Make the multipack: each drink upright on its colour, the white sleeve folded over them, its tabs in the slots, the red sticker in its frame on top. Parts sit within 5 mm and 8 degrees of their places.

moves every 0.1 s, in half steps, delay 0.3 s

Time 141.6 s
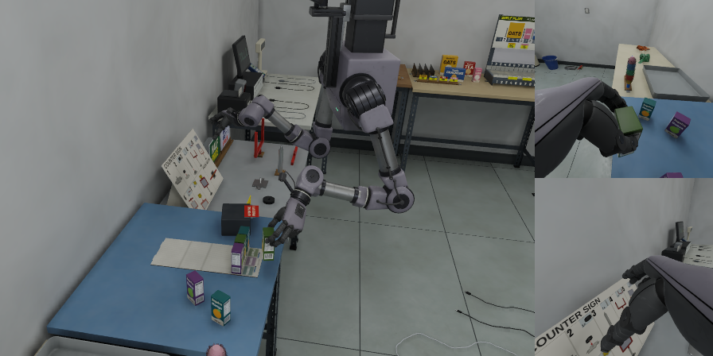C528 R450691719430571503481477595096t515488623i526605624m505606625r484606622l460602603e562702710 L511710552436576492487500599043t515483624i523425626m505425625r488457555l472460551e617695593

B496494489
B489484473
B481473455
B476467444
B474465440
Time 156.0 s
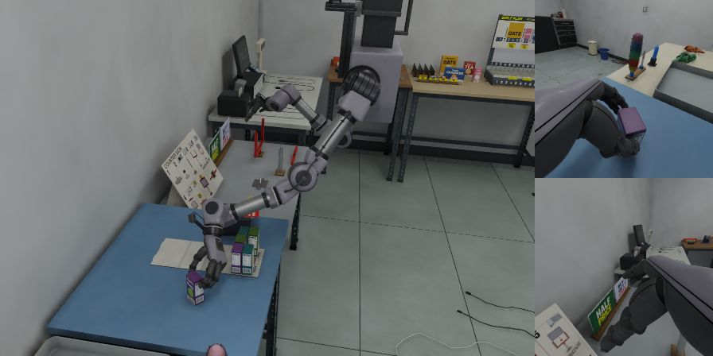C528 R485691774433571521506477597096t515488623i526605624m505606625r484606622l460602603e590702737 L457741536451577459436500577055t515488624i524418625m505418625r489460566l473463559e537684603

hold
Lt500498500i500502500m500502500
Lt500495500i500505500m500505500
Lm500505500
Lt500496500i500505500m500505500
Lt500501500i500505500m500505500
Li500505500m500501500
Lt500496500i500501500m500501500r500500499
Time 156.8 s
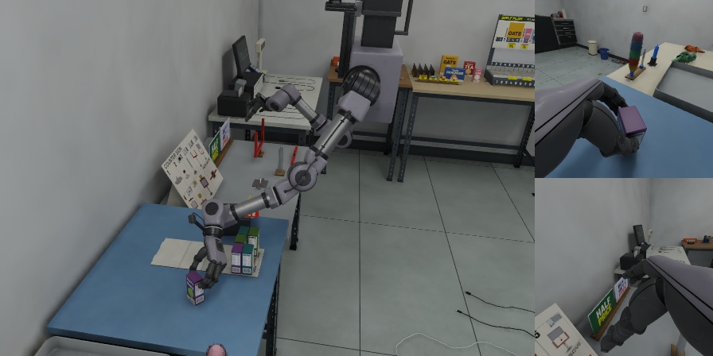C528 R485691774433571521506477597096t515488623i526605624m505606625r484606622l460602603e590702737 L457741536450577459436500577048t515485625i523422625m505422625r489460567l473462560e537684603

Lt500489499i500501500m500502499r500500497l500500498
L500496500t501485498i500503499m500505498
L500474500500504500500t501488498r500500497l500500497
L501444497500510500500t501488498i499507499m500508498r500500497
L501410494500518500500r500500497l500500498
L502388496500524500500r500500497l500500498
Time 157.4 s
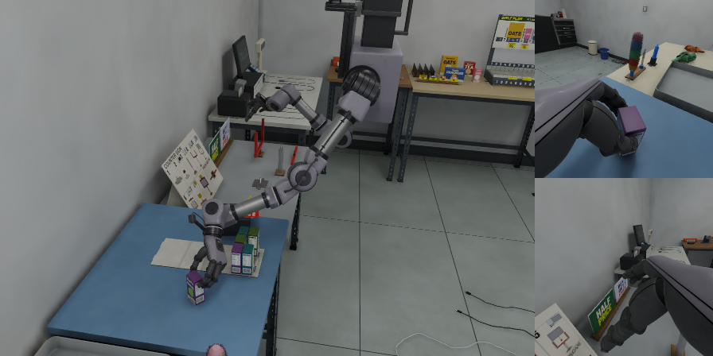C528 R485691774433571521506477597096t515488623i526605624m505606625r484606622l460602603e590702737 L457740536450577459436500577043t515483624i523424625m505424625r489460564l473462558e537684603

L508380502500530500500r500500497l500500498
L520390513500532500500
L550430542500532500500t502488498m500506499r500499497l500499498
L580474567500532500500
L597500583500532500500
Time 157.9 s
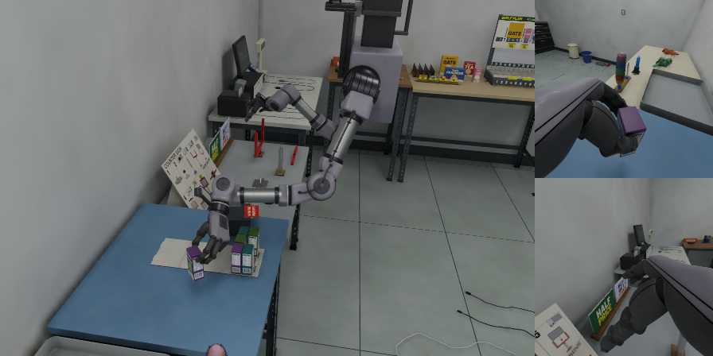C528 R485691774433571521506477597096t515488623i526605624m505606625r484606622l460602603e590702737 L458714537443577470453500588043t515483624i523425625m505425625r489460559l473462555e551686590

L596500581500530500500r500499499l500499498
L592498579500530500500
L593498581500530500500
L596500581502530499500
L595502582503530501500
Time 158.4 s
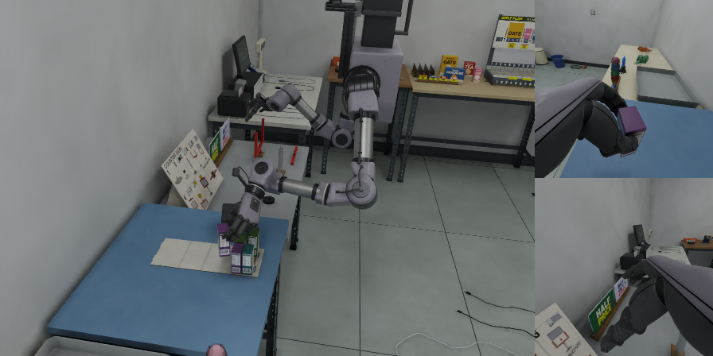C528 R485691774433571521506477597096t515488623i526605624m505606625r484606622l460602603e590702737 L480708556437576487481501598043t515483624i523425625m505425625r488458557l472461552e582681573

L590504578503530501500
L584514573502528499500
L551546543500518500500
L518582517
L503598505
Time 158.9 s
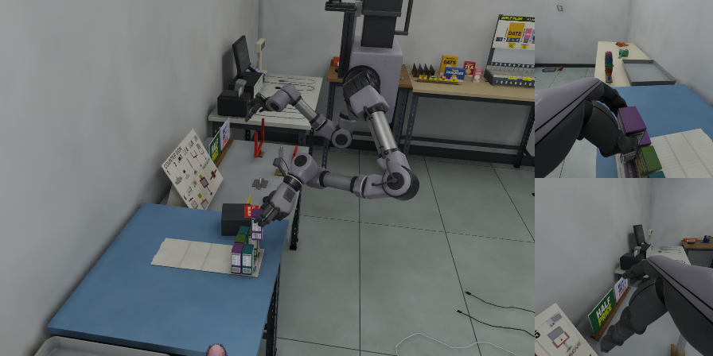C528 R485691774433571521506477597096t515488623i526605624m505606625r484606622l460602603e590702737 L505708578436577505508500600043t515483624i523425625m505425625r488458556l472460551e609668566

L501596502
L502580499
L502558499
L500530500
hold
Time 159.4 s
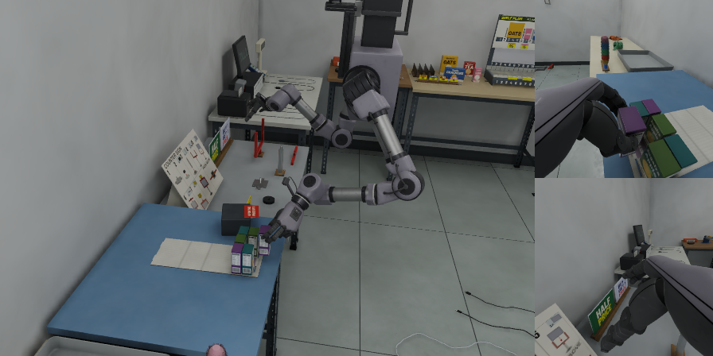C528 R485691774433571521506477597096t515488623i526605624m505606625r484606622l460602603e590702737 L510731583436577508513500599043t515483624i523425625m505425625r488458556l472460551e622680587

hold
hold
hold
hold
L499498498
hold
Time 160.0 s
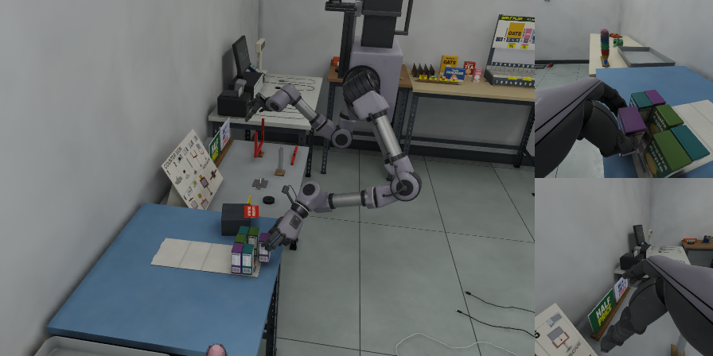C528 R485691774433571521506477597096t515488623i526605624m505606625r484606622l460602603e590702737 L510736583436577508513500599043t515483624i523425625m505425625r488458556l472460551e622683592

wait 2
L493504500
L485510502
L479512504498500501500
L481514503
L488512500
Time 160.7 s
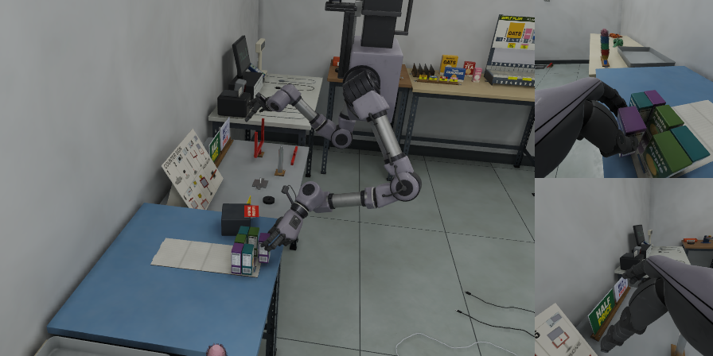C528 R485691774433571521506477597096t515488623i526605624m505606625r484606622l460602603e590702737 L509736582436577508513500599043t515483624i523425625m505425625r488458556l472460551e622684592

L496510500
L498506501
hold
hold
Lt500494499i500503499m500503499r500499500
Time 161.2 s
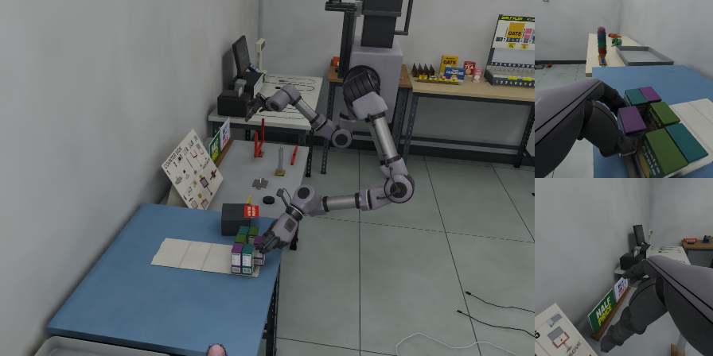C528 R485691774433571521506477597096t515488623i526605624m505606625r484606622l460602603e590702737 L505740583436576508513501599043t515483624i523425625m505425625r488458556l472460551e618687595

Lt500499500i500500501m500501500r500501500
Lt500501500i500499500m500499500r500501500
Lm500499500r500501500
Lt500501500i500499500m500499500r500499500
Li500499500m500499500
Lt500505500i501495500m500495500r500500501
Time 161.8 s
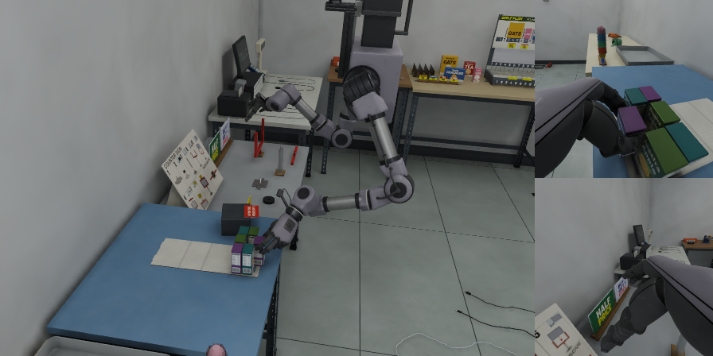C528 R485691774433571521506477597096t515488623i526605624m505606625r484606622l460602603e590702737 L505740583436576508513501599045t515484624i523424626m505424626r488459556l472460551e618687596

Lt500507500i501492500m500492500r500501505l500501504
Lt500505500r500501505l501502505
Li500497500r500501506l501502506
Lr500501505l500501504
Lr500501504l500500503
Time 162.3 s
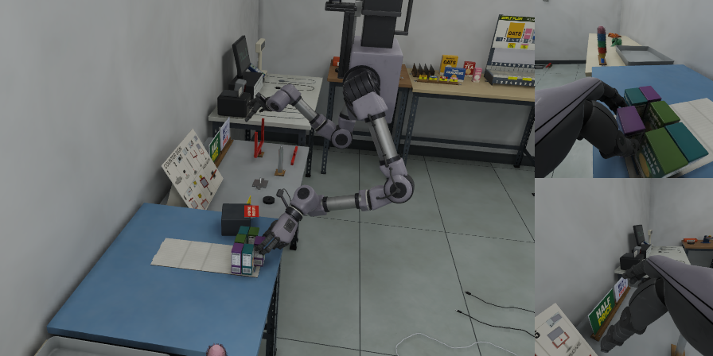C528 R485691774433571521506477597096t515488623i526605624m505606625r484606622l460602603e590702737 L505740583436576508513501599055t515489624i524419626m505419626r488459558l472461552e618687596

L512500497
L536498494r500500501
L550502492500494500500
L544514496500488500500
L527524502503482501500
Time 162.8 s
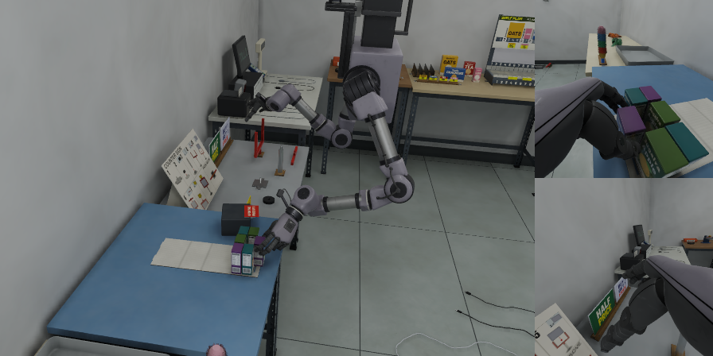C528 R485691774433571521506477597096t515488623i526605624m505606625r484606622l460602603e590702737 L506740583436576508513501599061t515491624i524416626m505415625r489460565l473462559e619687595

L511526502502480499500
L503520501500484500500
L500510500500492500500
hold
hold
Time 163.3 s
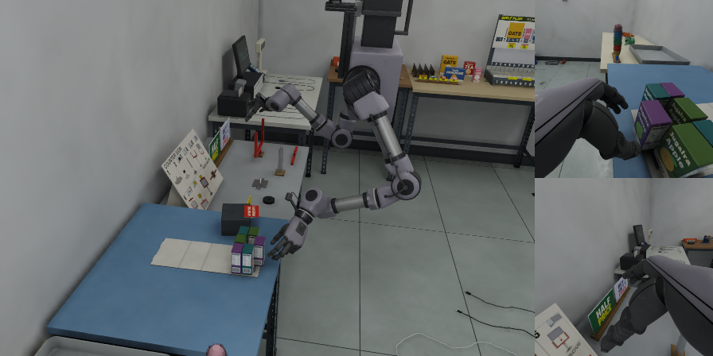C528 R485691774433571521506477597096t515488623i526605624m505606625r484606622l460602603e590702737 L515744582436577501501500600061t515491624i524416626m505415625r489460566l473462559e624686599

hold
L498506501t500496500i500502500m500504500
L496512500t500492500i499506500m500507500
L496514500t500490500i499509500m500510500
L496514500t500489500i499511500m500511500
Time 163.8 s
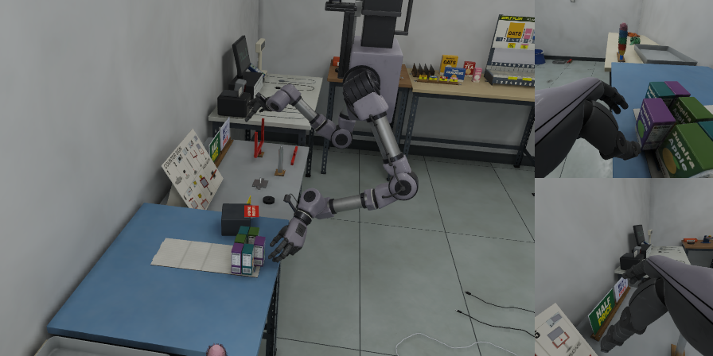C528 R485691774433571521506477597096t515488623i526605624m505606625r484606622l460602603e590702737 L515746582436577499498500600060t515491624i524416626m505415625r489460566l473462559e623687601

L498514501t500490500i499511500m500511500
L498514501t500490500i499511500m500511500
L496514500t500491500i499507500m500506500
L492512503t500497500i500505500m500504500
L489508502t500497500
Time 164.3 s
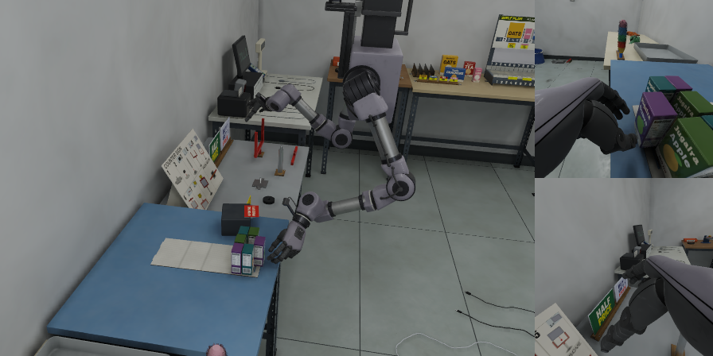C528 R485691774433571521506477597096t515488623i526605624m505606625r484606622l460602603e590702737 L514749582436577499498500600032t515477624i523430626m505431626r489460566l473462559e621689603

L487506501t500498499i500503499m500503499
L487502501t500499500i500500499m500501500
L485500502t500499500
L482500502i500499500
L481500503
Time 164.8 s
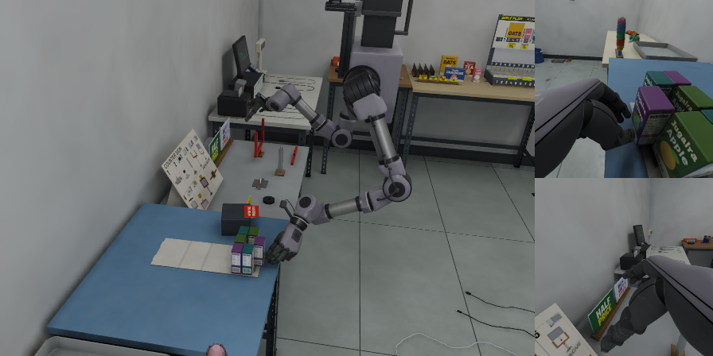C528 R485691774433571521506477597096t515488623i526605624m505606625r484606622l460602603e590702737 L512752582436577499498500600018t515470624i522437625m505437625r489460566l473462559e619691604

L481500503
L481500503
L481500503
L482500502i500500501
L488500500
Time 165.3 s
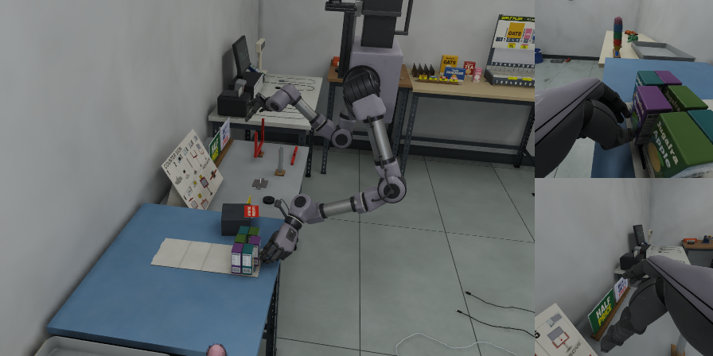C528 R485691774433571521506477597096t515488623i526605624m505606625r484606622l460602603e590702737 L507752583436577499498500600018t515470624i522437625m505437626r489460566l473462559e615693605

L500498500
L519492497
L537482495i500500499
L535452495
L517420497
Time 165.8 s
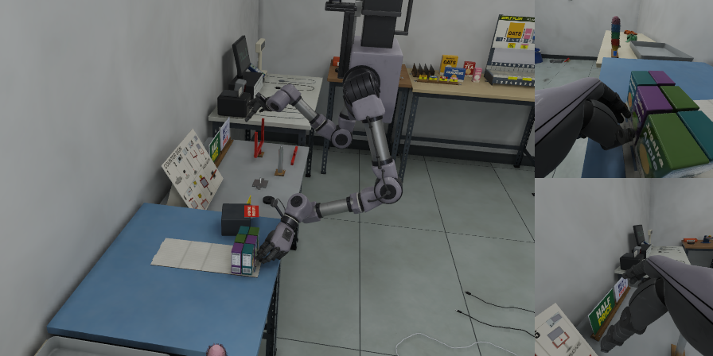C528 R485691774433571521506477597096t515488623i526605624m505606625r484606622l460602603e590702737 L505752583436577499498500600018t515470624i522436626m505437626r489460566l473462559e612694606

L502404499
L500404500
L500426500
L500448500
L498474501
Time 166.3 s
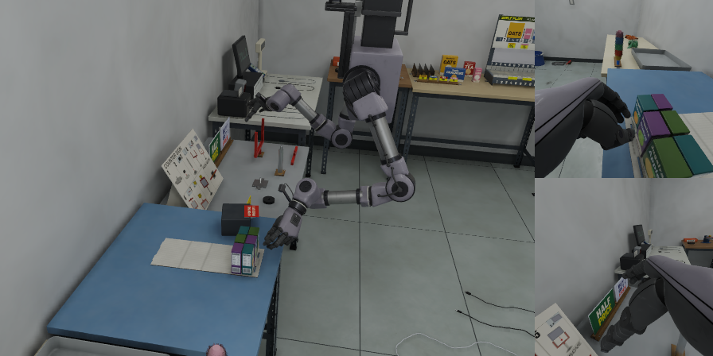C528 R485691774433571521506477597096t515488623i526605624m505606625r484606622l460602603e590702737 L510733582436577499498500600018t515470624i522437625m505437626r489460566l473462559e620688599

L498492501
hold
hold
hold
hold
Lt500501501i500498501m500500499
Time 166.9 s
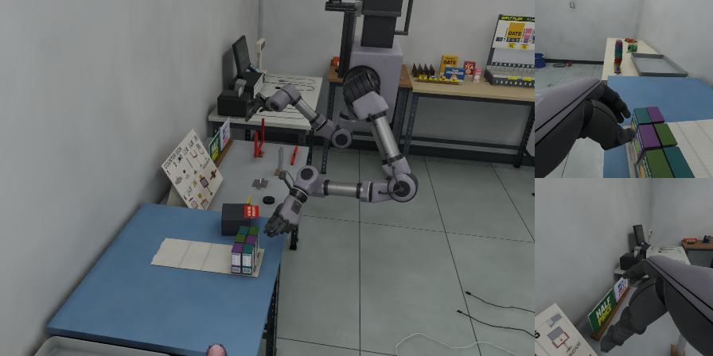C528 R485691774433571521506477597096t515488623i526605624m505606625r484606622l460602603e590702737 L510724583436577499498500600018t515470624i522437625m505437626r489460566l473462559e621686595

Lt500510502i501488503m500507494
Lt500525502i502475503m500519476
Lt500532500i503465499m500518462
Lt500532497m500509461
Li502484497m500503476
Lt501511497i501493498
Lt500504499m500501494
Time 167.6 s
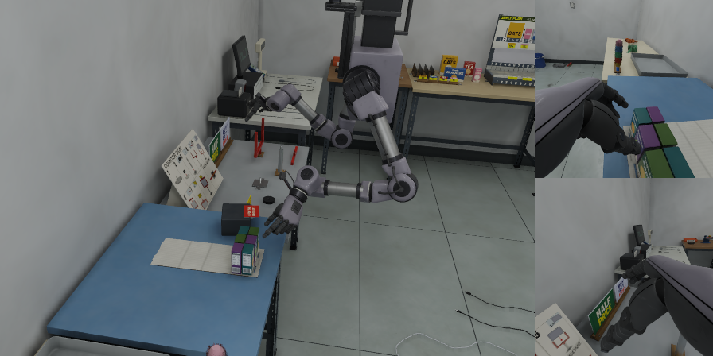C528 R485691774433571521506477597096t515488623i526605624m505606625r484606622l460602603e590702737 L510724583436577499498500600050t515496626i525406627m505456594r489460566l473462559e621686595

hold
Lm500499497
hold
L493500504499504498500t500494502i500503501
L474500514494518494500t500490501i499506500
L450502529489534490500t500489501i499509500
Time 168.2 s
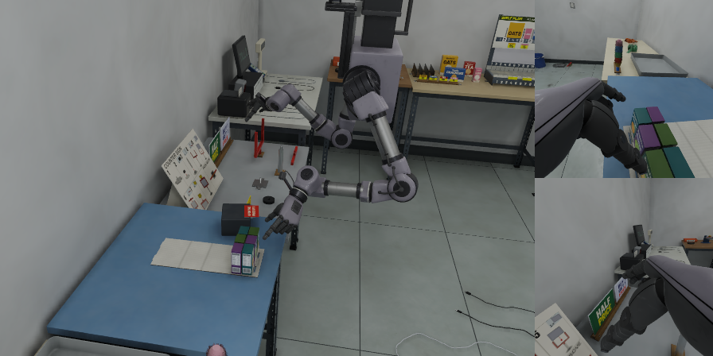C528 R485691774433571521506477597096t515488623i526605624m505606625r484606622l460602603e590702737 L510724583436577499498500600070t515512623i526396625m505457574r489460566l473462559e621686595

L429502540484548486500t500490500i499510500
L417502548482558483500t500491496i499510497
L412502551481560481500t500490491i499510492
L408500553479562482500t500489487i499510488
L409500555481562481500t500490487i499509487
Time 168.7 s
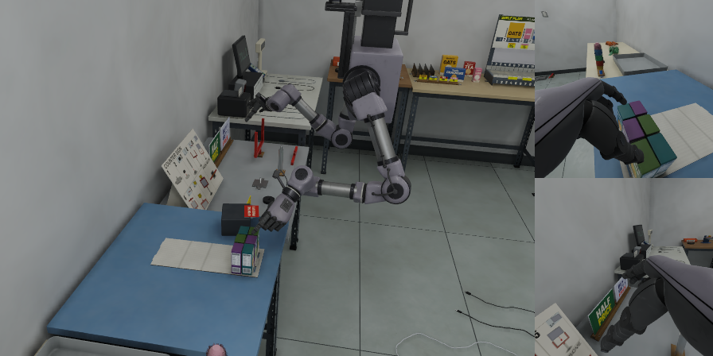C528 R485691774433571521506477597096t515488623i526605624m505606625r484606622l460602603e590702737 L500725589442581507521507597054t515500625i525406626m505456574r489460566l473462559e614690597

L411502554481562481500t500491492i499509492
L409502555479562482500t500496500i500504499m500500499
L408502556479562482500t500499500i500499500m500500501
L409502555481560481500t500499499i500500499m500500501
L411502554481560481500t500500498i500501498m500500501
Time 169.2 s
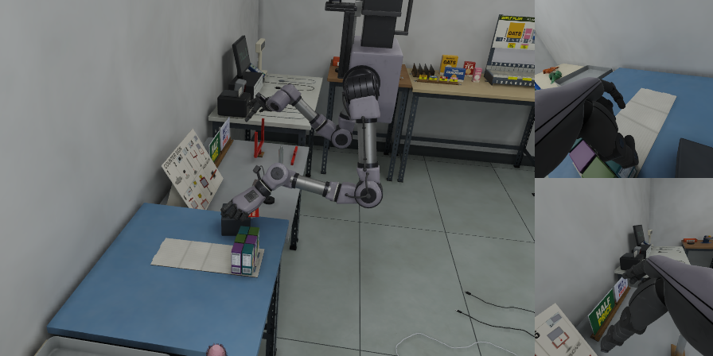C528 R485691774433571521506477597096t515488623i526605624m505606625r484606622l460602603e590702737 L477726603465592518572515568028t515483609i524423611m505456574r489460566l473462559e593698604

L409502558481562481500t500499499i500503499
L410502557479562482500
L412502556479560482500
L424502548483552485500
L442500539486540490500
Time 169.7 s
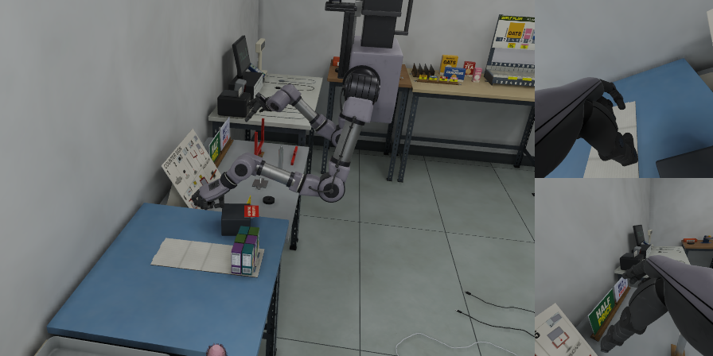C528 R485691774433571521506477597096t515488623i526605624m505606625r484606622l460602603e590702736 L453727619491599513599507515026t515482609i523425610m505456575r489460566l473462559e561698615

L464500525491526494500
L484502512495514496500
L495500503
hold
hold
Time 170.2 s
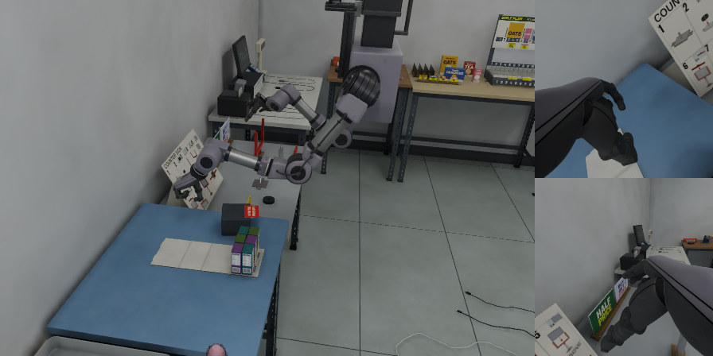C528 R485691774433571521506477597096t515488623i526605624m505606625r484606622l460602603e590702737 L436727630506600499596494472024t515481609i523427610m505456575r489460566l473462559e535688626

Lm500504502
Lm500500507
Lm500496509
Lm500496510
Lm500495510
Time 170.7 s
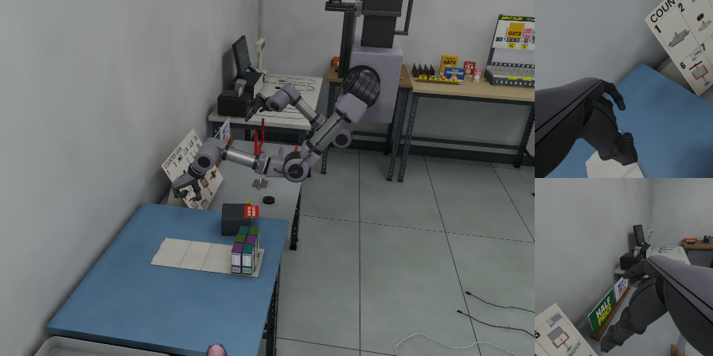C528 R485691774433571521506477597096t515488623i526605624m505606625r484606622l460602603e590702737 L435727631507600498595493470023t515481609i523427610m505459576r489460566l473462559e534687627

Lm500494509
Lm500493509
Lm500492509
Lm500492509
Lm500491508
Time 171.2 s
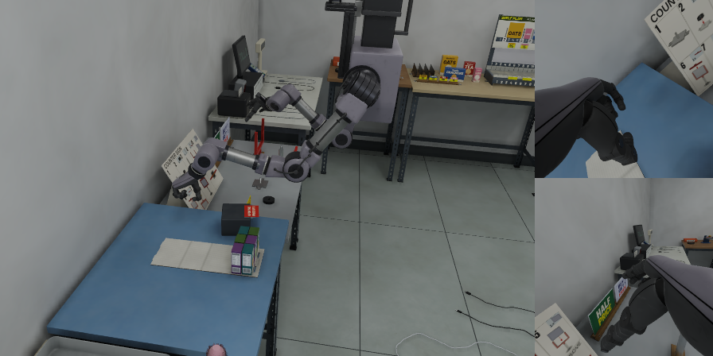C528 R485691774433571521506477597096t515488623i526605624m505606625r484606622l460602603e590702737 L435727631507600498595493470027t515481609i523427610m505451592r489460566l473462559e534687627

Lm500490508
Lm500489507
Lm500488506 B501501501
Lm500488506 B509504508
L499500498m500487505 B522510519
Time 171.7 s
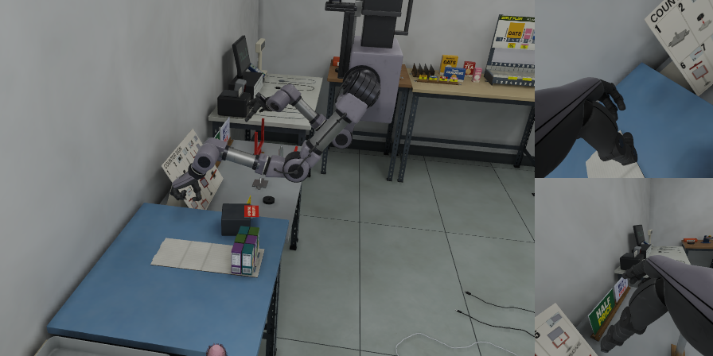C528 R485691774433571521506477597096t515488623i526605624m505606625r484606622l460602603e590702737 L435727631507600498595493470034t515481609i523427610m505437606r489460566l473462559e534687627

Lm500487504 B535516531
Lm500486503 B544521539
Lm500486502 B547522541
Lm500485501 B542520537
Lm500485500 B531514528
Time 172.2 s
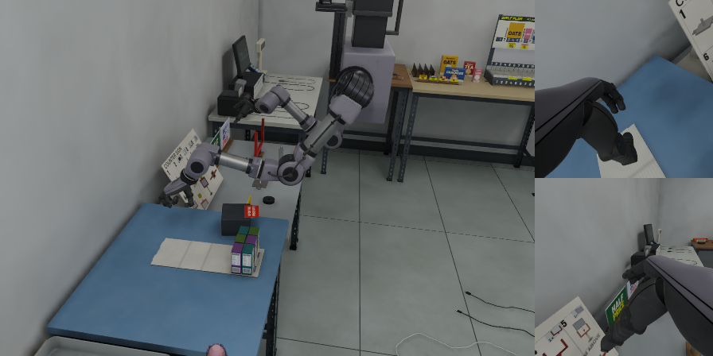C528 R468691763431571516499477597096t515488623i526605624m505606625r484606622l460602603e579702733 L427727616507600499597493476044t515481609i523427610m505417614r489460566l473462559e528687621

Lm500485499 B517507516
Lm500486498
Lm500489499
Lm500492500
Lm500494501
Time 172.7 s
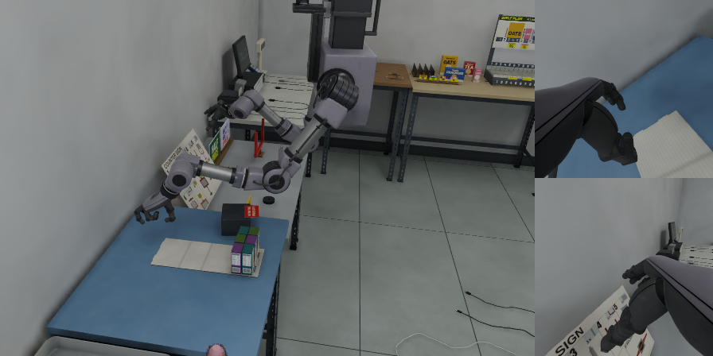C528 R442691742430571509489477597096t515488623i526605624m505606625r484606622l460602603e552702724 L417727592507600499599493487055t515481609i523427610m505394615r489460566l473462559e516687606

Lm500495501
Lm500495500
Lm500494500
Lm500494500
Lm500495500
Lm500495500
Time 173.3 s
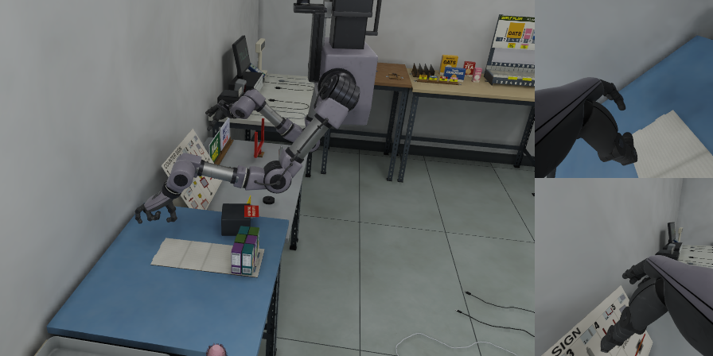C528 R443691743430571509489477597096t515488623i526605624m505606625r484606622l460602603e553702724 L418727593507600499599493486062t515481609i523427610m505381615r489460566l473462559e516687606

L498520501m500495499
L496554500m500495499
L497588502m500494499
L495610503m500495499
L494608502m500495498
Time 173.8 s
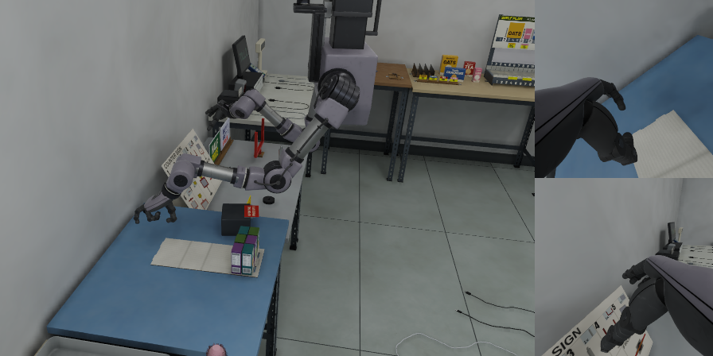C528 R443691743430571509489477597096t515488623i526605624m505606625r484606622l460602603e553702724 L418729593507600499599493486067t515481609i523427610m505371615r489460566l473462559e516687607

L496590500m500494498
L497566499m500495498
L500538500m500495498
L500520500m500495497
L500516500m500495497
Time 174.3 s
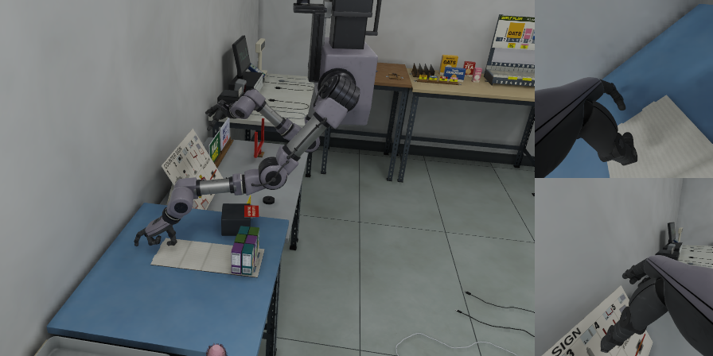C528 R443691743430571509489477597096t515488623i526605624m505606625r484606622l460602603e553702724 L416755594508600500599492486071t515481609i523427610m505363613r489460566l473462559e512684609

L500512500m500496497
Lm500497499
Lm500499501
Lm500501502
Lt500499500m500499500
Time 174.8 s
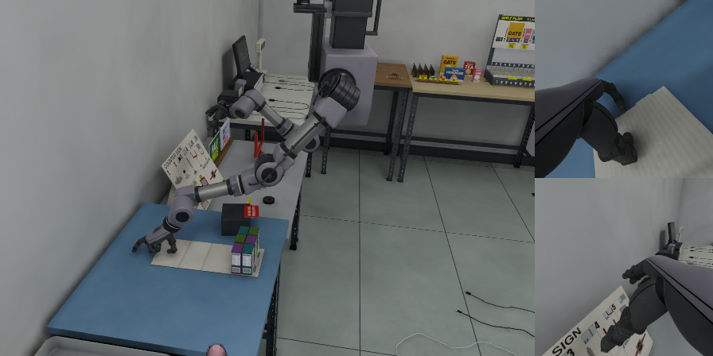C528 R443691743430571509489477597096t515488623i526605624m505606625r484606622l460602603e553702724 L416761593506600499599494486076t515481609i523427610m505354607r489460566l473462559e509682609

L506502501m500497497
L508500502m500495495
L510498501m500496495
L510500501m500499499
L508498497m500502502
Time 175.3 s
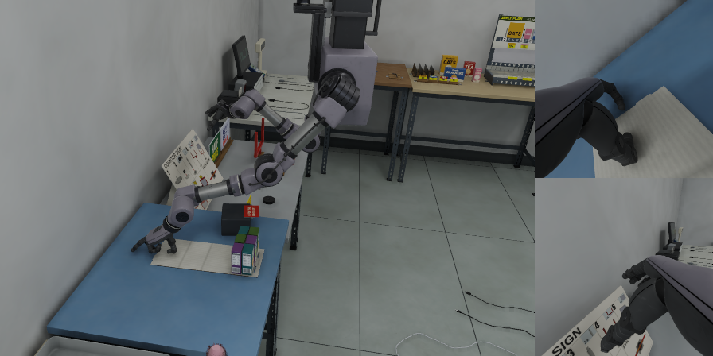C528 R443691743430571509489477597096t515488623i526605624m505606625r484606622l460602603e553702724 L416761593506600499599494486077t515481608i523427610m505350606r489460566l473462559e509682609

hold
L504496500m500502502
L504492500
L504488500
L504488500
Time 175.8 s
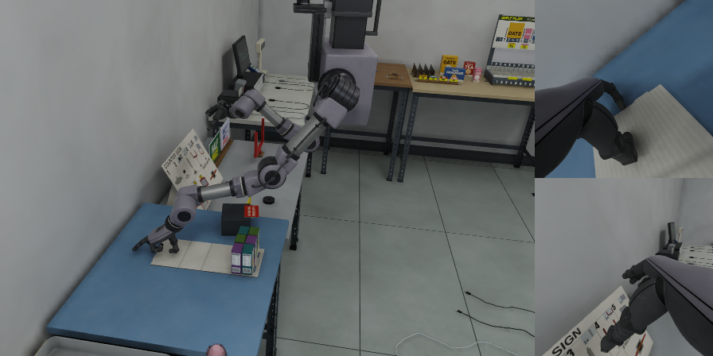C528 R443691743430571509489477597096t515488623i526605624m505606625r484606622l460602603e553702724 L418761593507600499599493487078t515480608i523426610m505348604r489460566l473462559e512684609

L504486500
L506486498
L506486498
L506488498
L506490498
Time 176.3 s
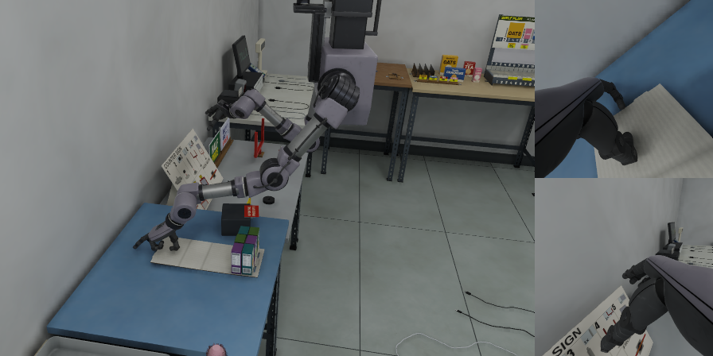C528 R443691743430571509489477597096t515488623i526605624m505606625r484606622l460602603e553702724 L419757593507600499599493487079t515480608i524424611m505349605r489460566l473462559e514686609

L508494497
L508496497
L508498497
L506498498
L506500498
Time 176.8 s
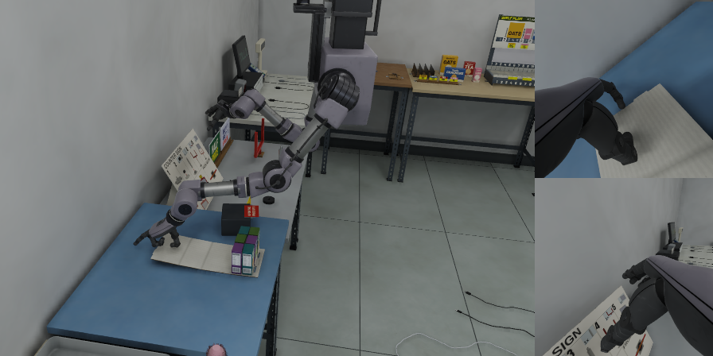C528 R443691743430571509489477597096t515488623i526605624m505606625r484606622l460602603e553702724 L419754593507600499599493487079t515480608i524423611m505349605r489460566l473462559e516687608

hold
hold
hold
Lm500507507
Lm500514513
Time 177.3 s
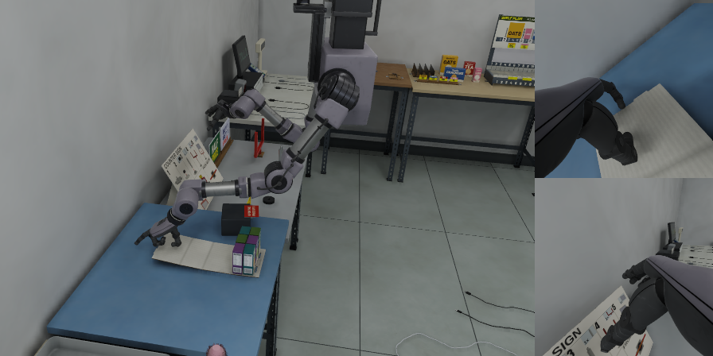C528 R443691743430571509489477597096t515488623i526605624m505606625r484606622l460602603e553702724 L420753593507600499599493487079t515480608i524423611m505349605r489460566l473462559e518688608

Lm500515512
Lm500516511
Lm500516510
Lm500517508
Lm500517507
Lm500518506
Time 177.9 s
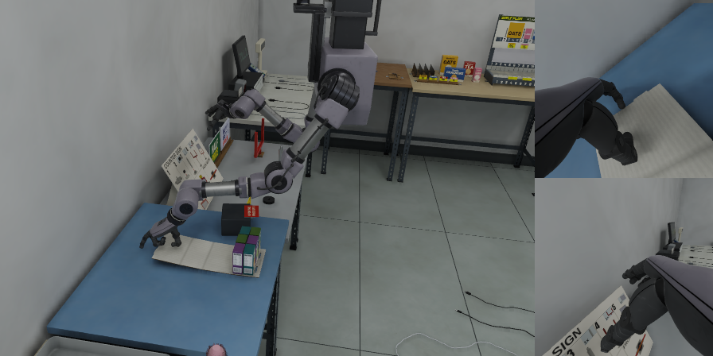C528 R443691743430571509489477597096t515488623i526605624m505606625r484606622l460602603e553702724 L420753593507600499599493487070t515480608i524423611m505368620r489460566l473462559e518688608

Lm500518505
Lm500518503
Lm500518502
Lm500518501
Lm500518499
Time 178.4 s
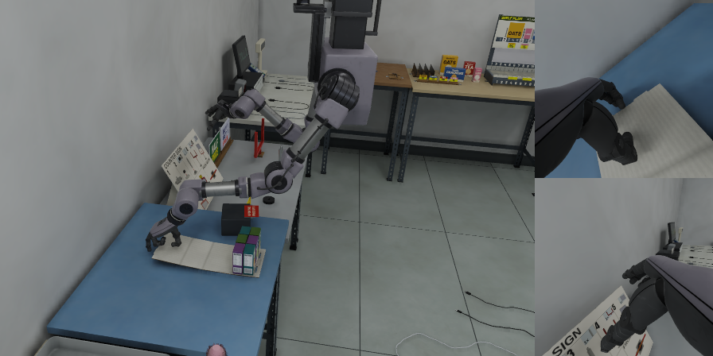C528 R443691743430571509489477597096t515488623i526605624m505606625r484606622l460602603e553702724 L420753593507600499599493487056t515480608i524423611m505396631r489460566l473462559e518688608

Lm500518498
Lm500518497
Lm500517496
Lm500517495
L502500499m500516494
